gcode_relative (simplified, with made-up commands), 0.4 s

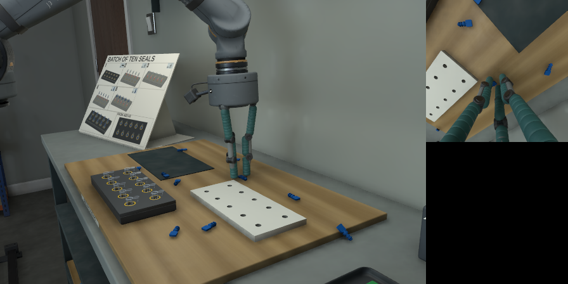R 619 -176 28, 0 -6 -100, 3 100 -6, 19. Base. Camera 223 -794 278, 47 85 -25, 87 -49 -4

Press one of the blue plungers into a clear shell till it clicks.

G91 G1 X0.0 Y-0.3 Z-1.7 A0.0 B0.0 C0.0 S10.0
